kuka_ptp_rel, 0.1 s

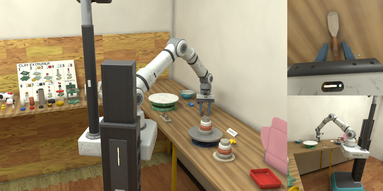R joints 38 54 81 -8 53 -36, 518 -393 778, -18 -1 -98, -6 100 0, 40. Torso joints 455. Base. Camera -1330 -306 1514, 93 16 -32, 17 -99 -1

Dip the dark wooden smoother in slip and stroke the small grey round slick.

PTP_REL {A1 0.02, A2 -1.69, A3 0.74, A4 0.09, A5 0.94, A6 -0.18}
